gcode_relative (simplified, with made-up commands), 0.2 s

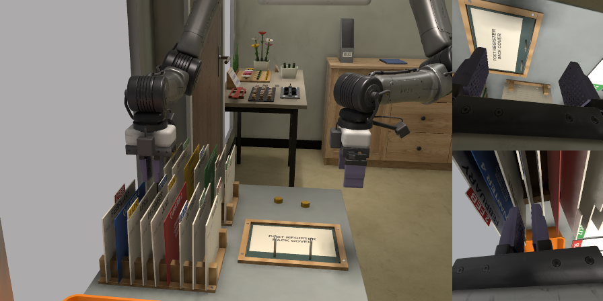R 516 -348 213, 0 0 -100, 3 100 0, 13. L 472 69 217, 0 0 -100, 100 -3 0, 94. Camera 1449 -102 593, -94 -9 -32, -10 100 0

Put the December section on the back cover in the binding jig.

T1 G91 G1 X-0.6 Y-0.1 Z-8.3
T2 G91 G1 X-0.1 Y0.0 Z0.0
